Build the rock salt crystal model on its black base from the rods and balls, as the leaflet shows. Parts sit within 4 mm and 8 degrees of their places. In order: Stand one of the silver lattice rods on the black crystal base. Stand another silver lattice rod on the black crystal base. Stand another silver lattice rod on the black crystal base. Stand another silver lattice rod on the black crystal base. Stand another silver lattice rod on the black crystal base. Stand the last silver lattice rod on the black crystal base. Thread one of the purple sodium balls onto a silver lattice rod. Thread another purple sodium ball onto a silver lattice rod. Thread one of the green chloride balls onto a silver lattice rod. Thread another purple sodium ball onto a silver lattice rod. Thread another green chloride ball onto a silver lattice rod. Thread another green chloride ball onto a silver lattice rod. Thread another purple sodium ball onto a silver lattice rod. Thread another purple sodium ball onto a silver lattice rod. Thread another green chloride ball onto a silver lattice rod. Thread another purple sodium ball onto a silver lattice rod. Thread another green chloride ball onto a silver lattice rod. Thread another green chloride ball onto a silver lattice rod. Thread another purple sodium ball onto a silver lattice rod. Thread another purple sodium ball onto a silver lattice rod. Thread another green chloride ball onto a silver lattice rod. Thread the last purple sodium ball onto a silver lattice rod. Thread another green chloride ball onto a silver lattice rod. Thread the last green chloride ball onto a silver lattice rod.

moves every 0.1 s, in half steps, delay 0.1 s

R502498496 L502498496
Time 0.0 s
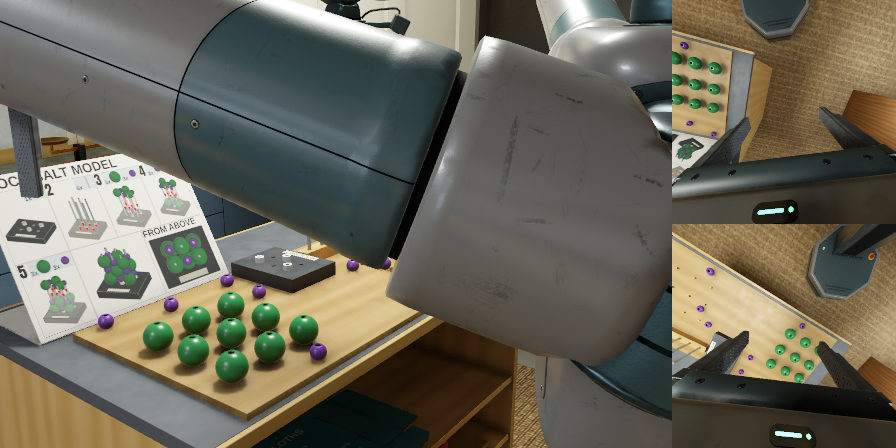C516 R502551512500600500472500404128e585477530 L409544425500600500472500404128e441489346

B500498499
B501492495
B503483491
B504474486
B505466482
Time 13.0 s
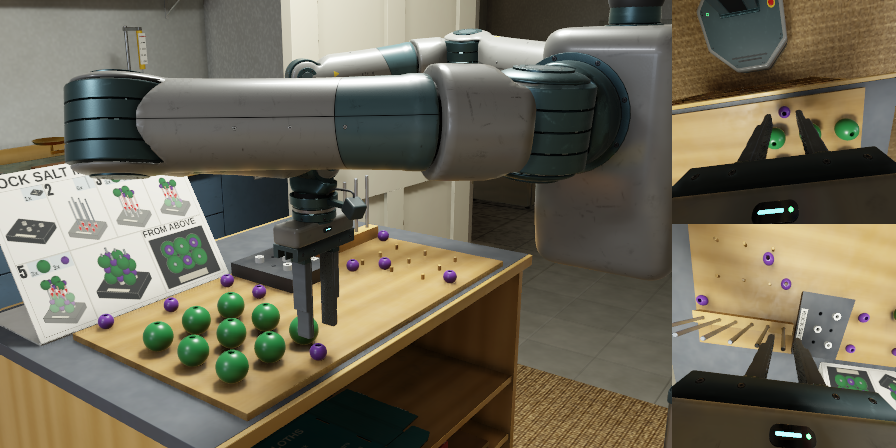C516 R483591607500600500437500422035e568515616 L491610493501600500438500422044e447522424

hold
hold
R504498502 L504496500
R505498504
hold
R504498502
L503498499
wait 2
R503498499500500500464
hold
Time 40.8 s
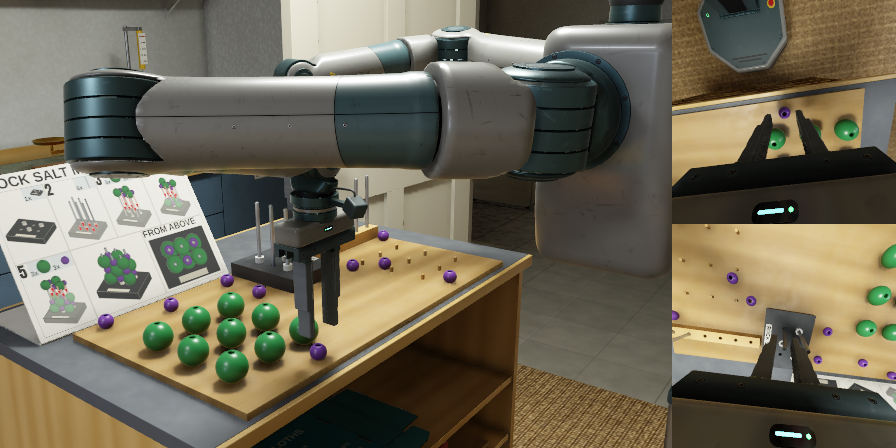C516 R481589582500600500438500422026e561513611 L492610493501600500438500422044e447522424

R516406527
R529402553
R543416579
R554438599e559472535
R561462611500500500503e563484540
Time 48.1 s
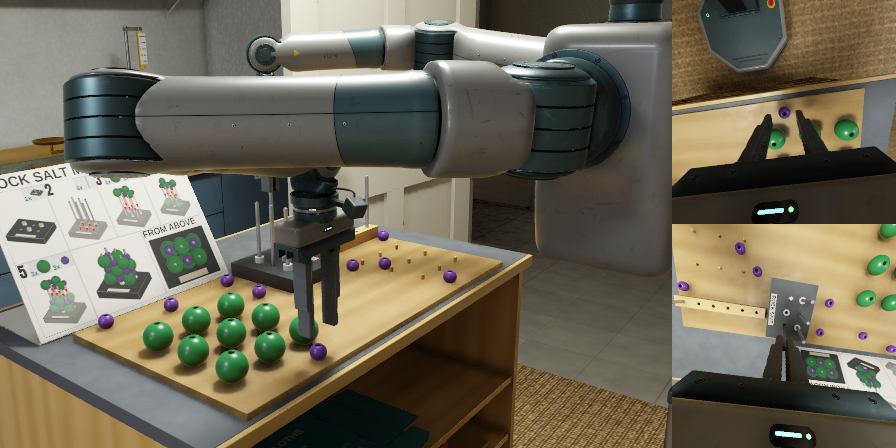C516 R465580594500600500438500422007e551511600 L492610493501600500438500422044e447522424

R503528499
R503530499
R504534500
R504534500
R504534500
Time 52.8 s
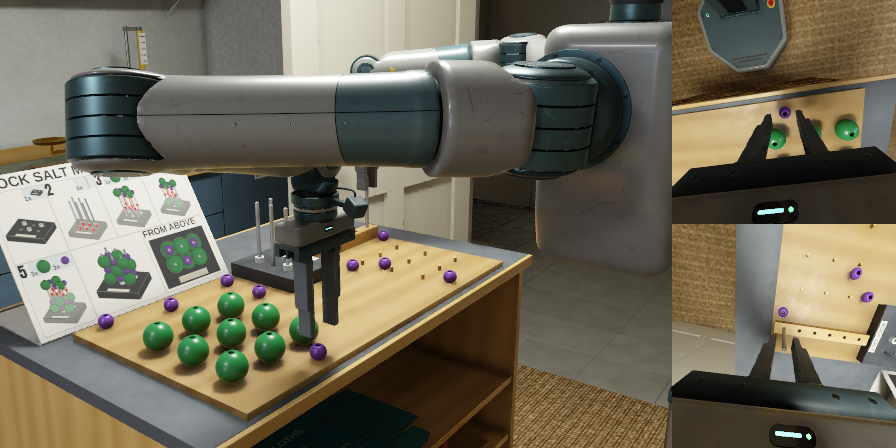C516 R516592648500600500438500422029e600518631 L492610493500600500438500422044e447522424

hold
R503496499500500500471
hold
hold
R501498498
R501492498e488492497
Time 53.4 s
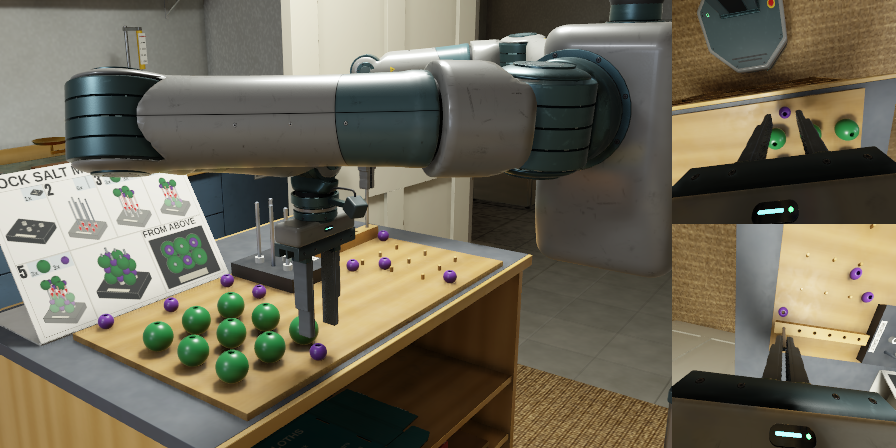C516 R516591649500600500438500422007e600518631 L492610493500600500438500422044e447522424

R501478498
R501458498
R502440496
R493430486
R479432464
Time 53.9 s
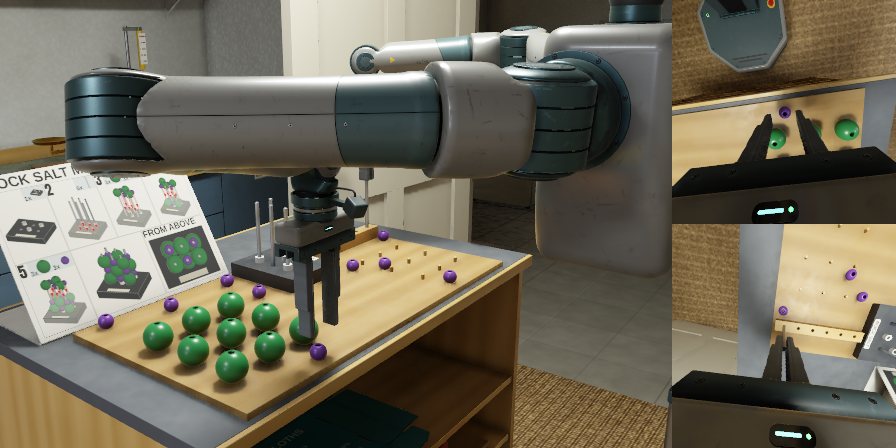C516 R516583648499600500438500422007e600513631 L492610493500600500438500422044e447522424

R459438440
R443446417
R432454403
R427462394
R426474392e420480464
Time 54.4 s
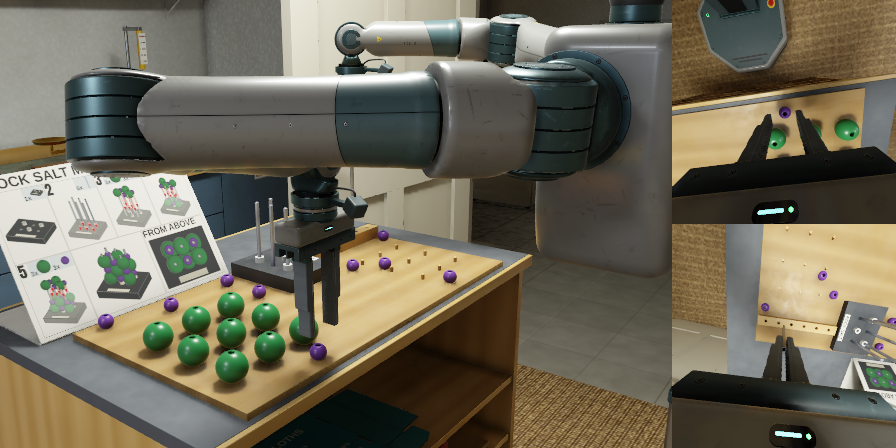C516 R504573632500600500438500422007e590507626 L492610493500600500438500422044e447522424

R425486389
R425498389
R425508389
R424516391
R426520392
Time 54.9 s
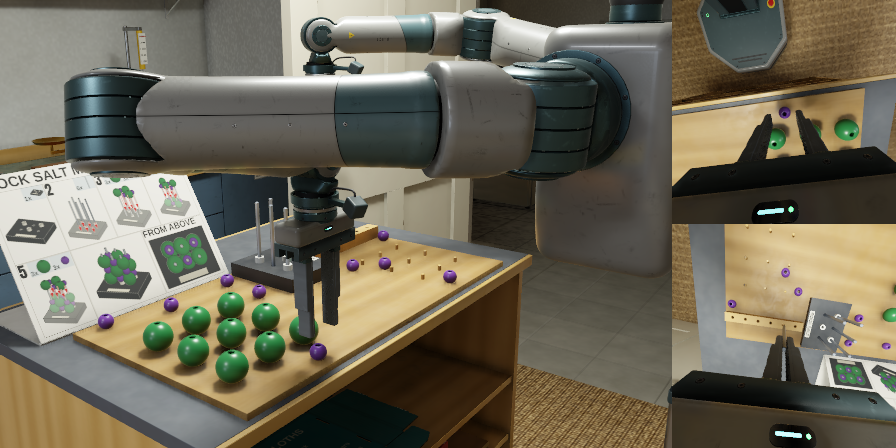C516 R488572610500600500438500422007e573506618 L492610493500600500438500422044e447522424

R429526395
R433528401
R443526417
R458518437
R474512460
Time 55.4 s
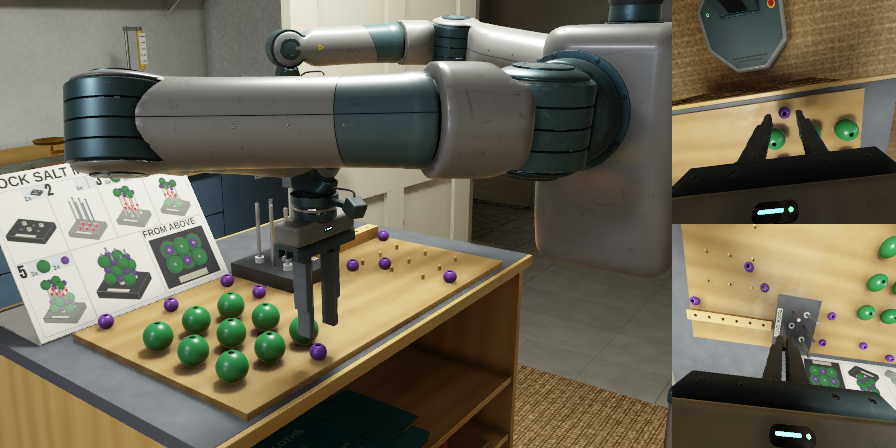C516 R474578590500600500438500422007e558509607 L491610493501600500438500422044e447522424

hold
hold
hold
hold
hold
hold
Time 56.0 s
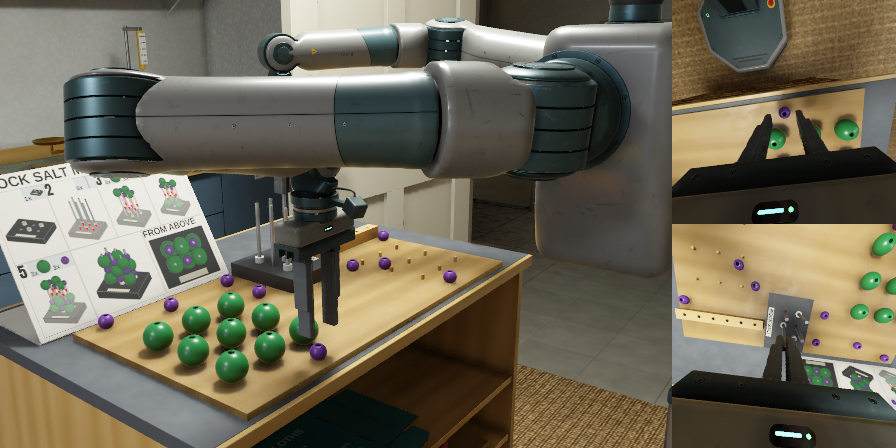C516 R472579588500600500438500422007e556509606 L492610493501600500438500422044e447522424

hold
R505498502
hold
hold
R504498500
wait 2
R504506500 L502508501
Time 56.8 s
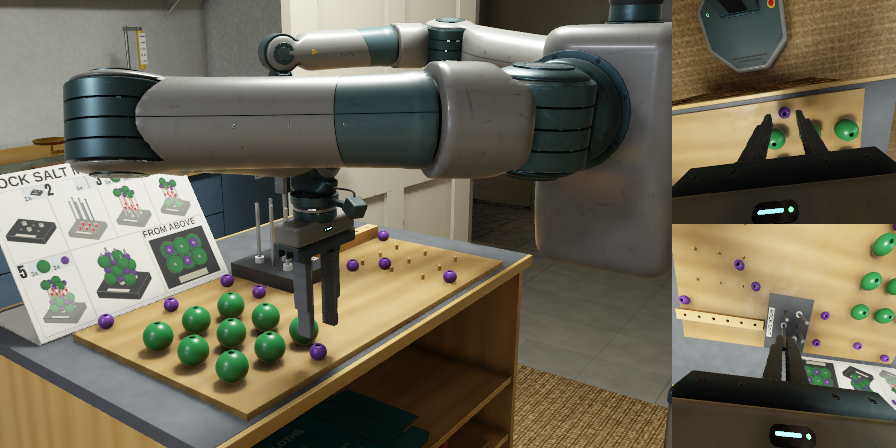C516 R473579588500600500438500422007e557509606 L492610493501600500438500422044e447522424

R504514502e493508497 L502520501
R504524502e493512497 L502540501
R504528502e495512498 L500554500
R504538500 L502554501
R504544500 L502540501
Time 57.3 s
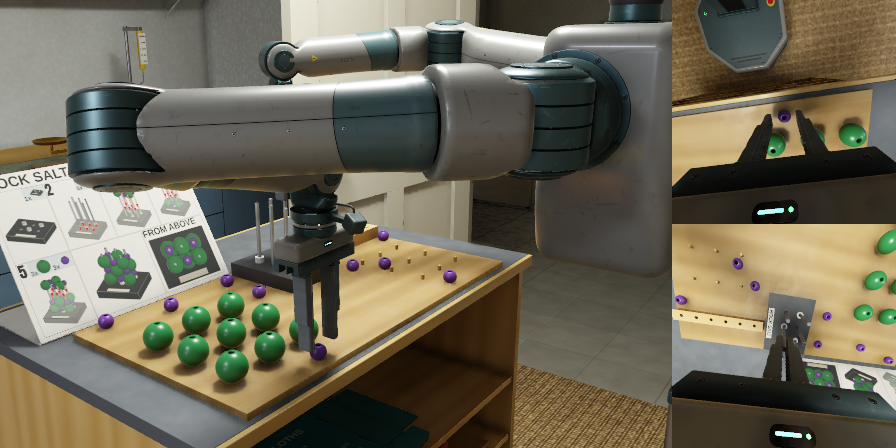C516 R473584588500600500438500422007e557511606 L491618493501600500438500422044e447527425

R504546500 L502522501501500503500
R503540499
R504526500
hold
hold
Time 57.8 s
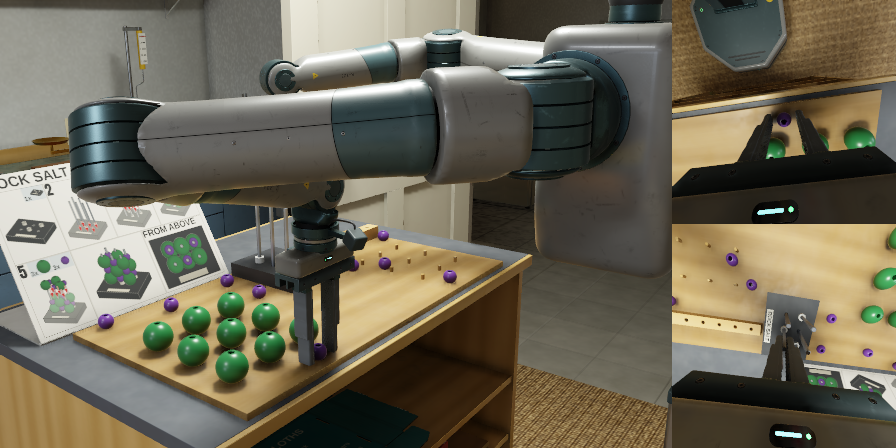C516 R473591588500600500438500422007e556515607 L491621493500600500438500422044e447529425

hold
hold
R502500501501502498519 L502498501500500500479
hold
R502498501500500500500
R503494499
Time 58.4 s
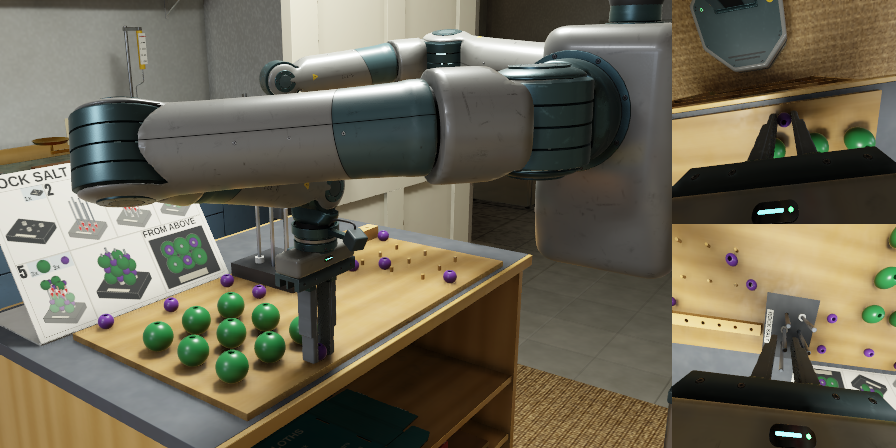C516 R473591588500600500437500422026e556515606 L491621493500600500438500422026e447529425

R504480500
R506462501500502500500 L504494500500500500495
R514432502500512500500 L502482501500498500500
R530412503500524500500 L500464504500494500500
R555422505500532500500 L495436520500488500500
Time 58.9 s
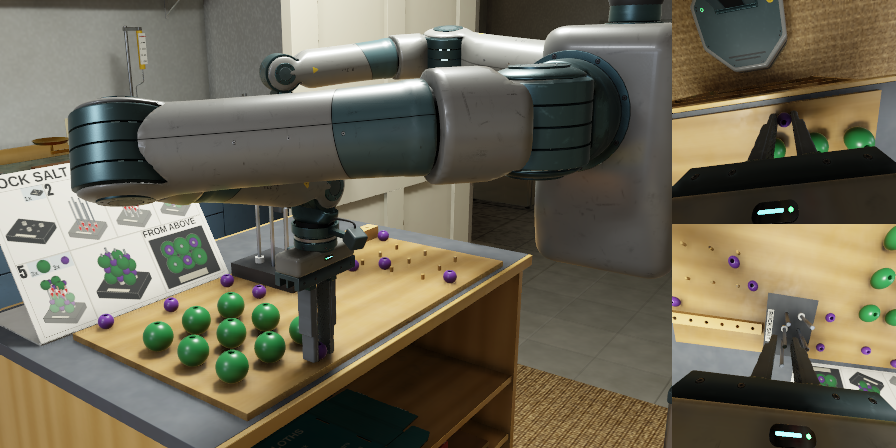C516 R474585589500600500435500424026e558510607 L491620493500600500438500421026e447528425

R578456507500534500500 L490410542500480500500e499444526
R600508512498538499500e574496556 L480400568500476500500e500434548
R610546515498542499518 L474404591500474500500e501436566
R616574515498544499500 L466414608500472500500e503446580
R617588514498546499500 L462428617500472500500e506456588
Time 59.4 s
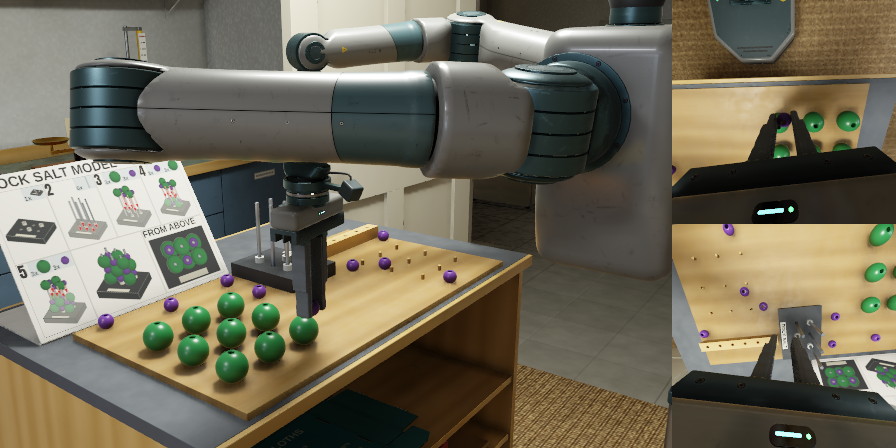C516 R491581591499600501417500444043e574508619 L487602505500600500451500413026e447515434

R616592511498546499500 L460436622500472500500
R614592510498548499500 L459444624500472500500
R608592510498546499500 L460448627502472501500
R599586510498542499500 L459454629502472501500
R581570506499534497500 L456456630501472503500
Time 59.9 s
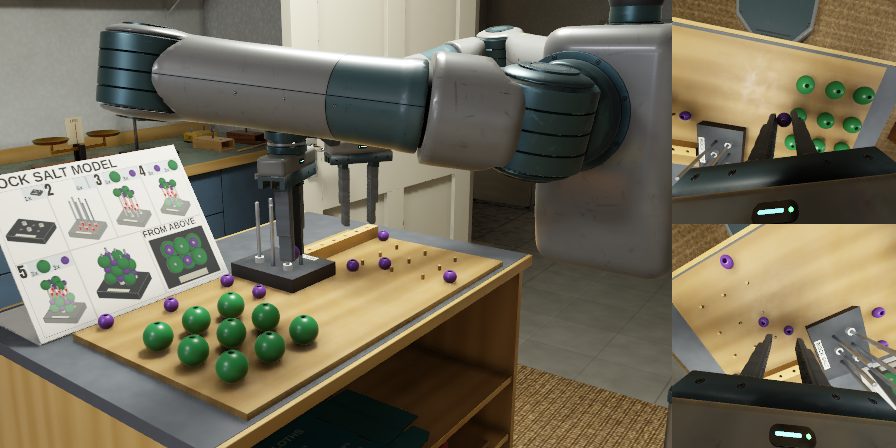C516 R514601593499600500403499475044e592517628 L478590531501600500469500405026e449509454

R557550504501524498500 L456460630501472503500
R532528502501514498500 L456464630501472503500e536484609
R515512500500506500500 L454466631504472502500
R505502498 L454470631504472502500
L454474631503472503500
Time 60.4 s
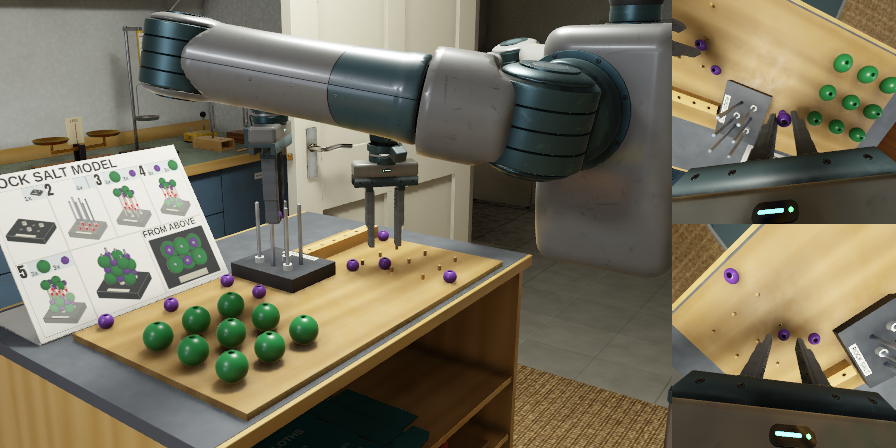C516 R523610595500600500401500489044e597521631 L469582559501600499489499401026e457507477

L457480628501472503500
L459484620503474503500
L466490594503478503500
L476496566503486503500
L486498535501492503500
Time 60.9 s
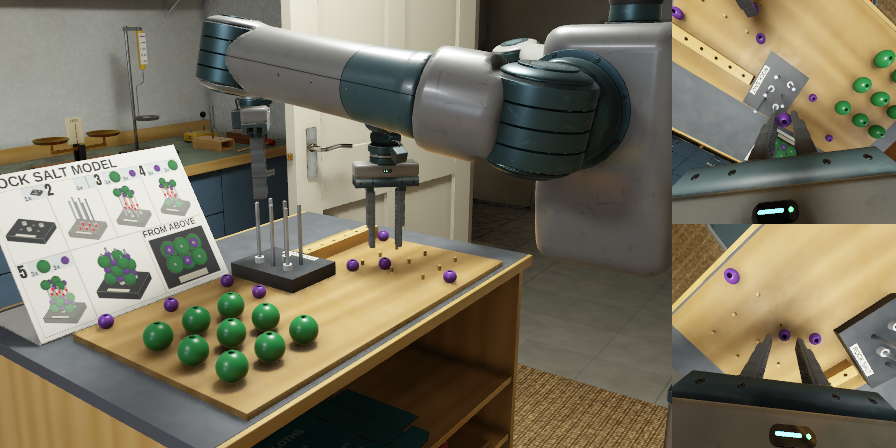C516 R523610595500600500401500489044e597521631 L461579584501600500508500400026e470509500

hold
hold
hold
L500498496502500501500
hold
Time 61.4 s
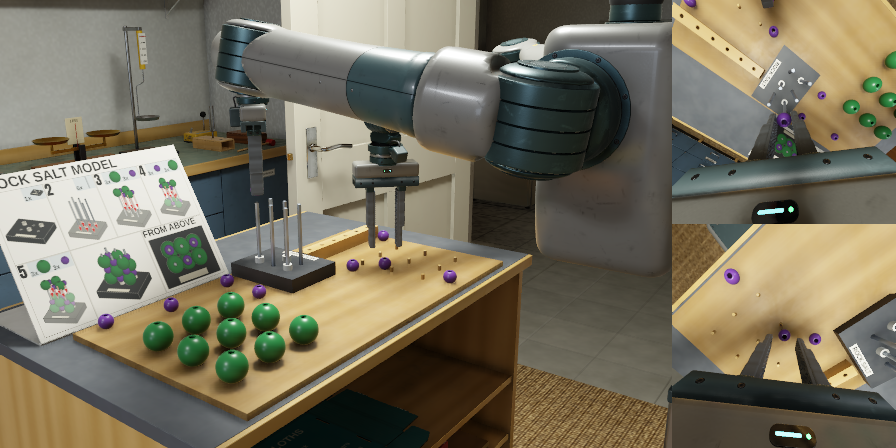C516 R523610594500600500401500489044e597521630 L459579587500600500510500401026e472509502

hold
hold
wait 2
R500498496 L498498495
R498498495
hold
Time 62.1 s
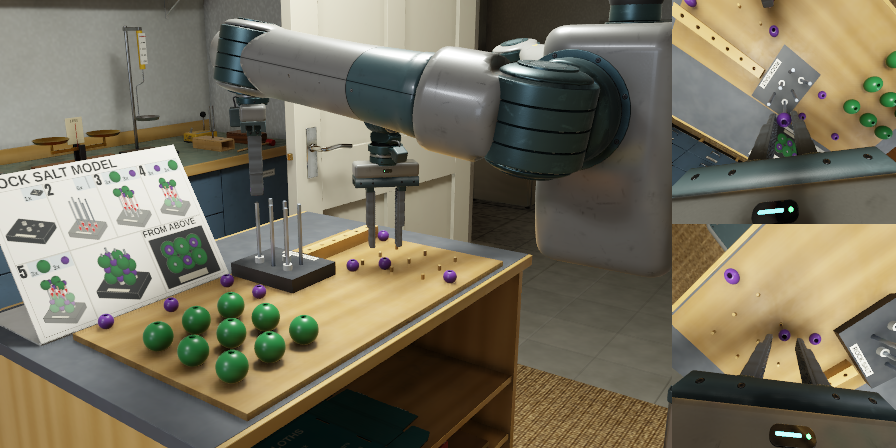C516 R523610594500600500401500489044e597521630 L459579587500600501510501401026e472509502

hold
hold
hold
R502508496 L504504495
R502520496 L504508495
R502540496 L504518495
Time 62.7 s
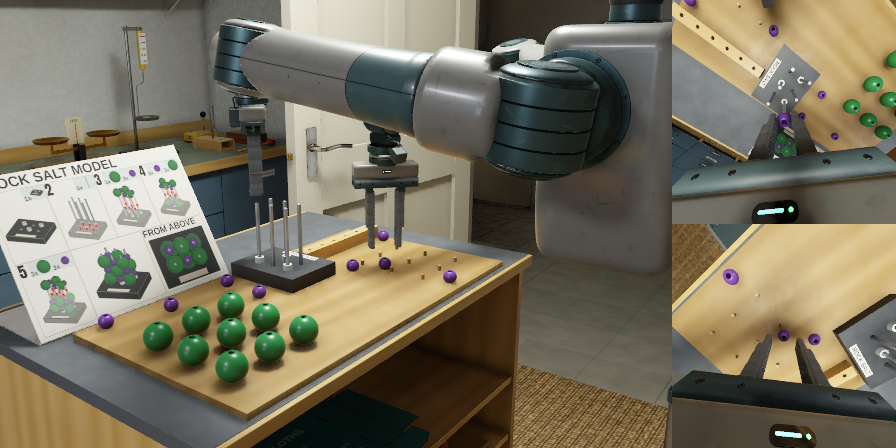C516 R523611594500600500401500489044e597522630 L459579587500600500510501401026e471510501

R501554498 L502524496
R501554498e486526496 L502538496
R501542498e491522496 L502552496
R499522497 L502576496
L502592496500500500500
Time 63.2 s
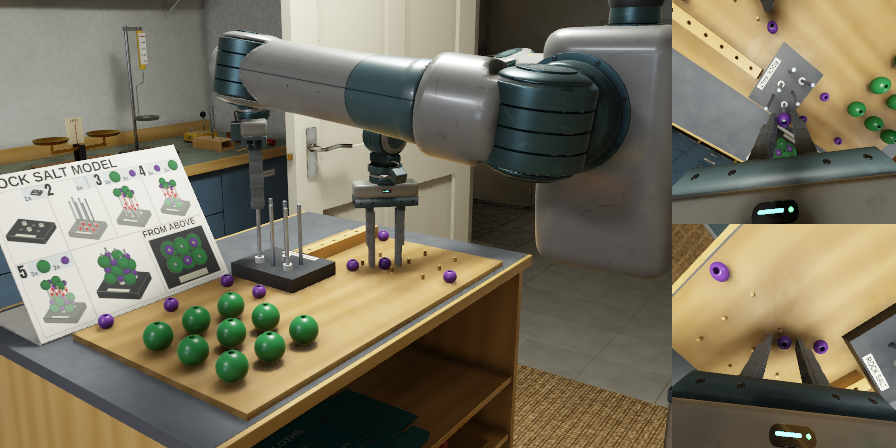C516 R523620594500600500401500489044e596526630 L459587587500600500510500401026e471513501

L502608496
L501608498
R501498498 L501590498
L501566498
L502536496
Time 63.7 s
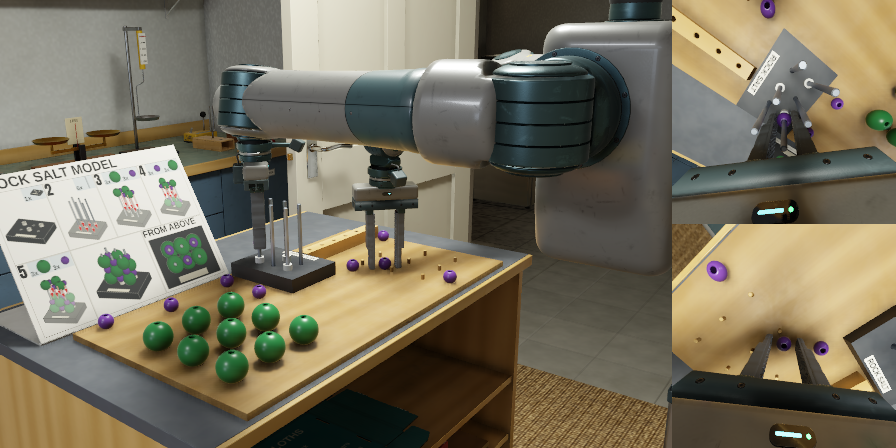C516 R523621594500600500401500489044e596527630 L459609587500600500510500401026e472526503

hold
hold
L502500496
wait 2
R501496498500500500479 L502498496500500500510
L502496496500500500509
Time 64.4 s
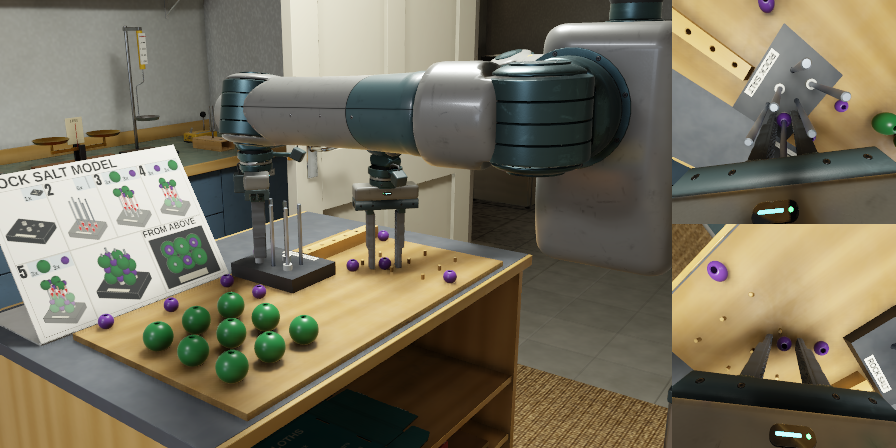C516 R523621594500600500401500489044e596527630 L459611587500600500510500401028e472528503

L502482496
L502462496
L500428496
R500494496500500500496 L500398496
R500484496 L500374496
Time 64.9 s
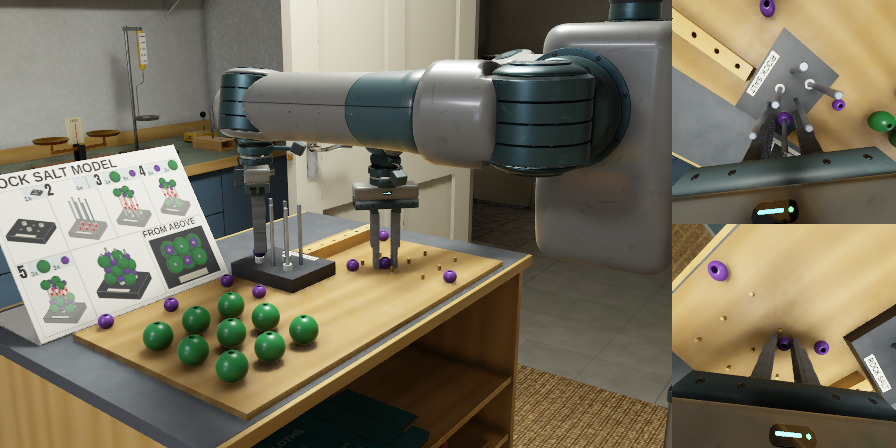C516 R523621594500600500401500489026e596527630 L459604587500600500510500401035e471522502

R495470496 L501366494
R480444495 L499380478
R464422492 L496402456
R441406491 L488440420
R425402486 L481474388e439472397
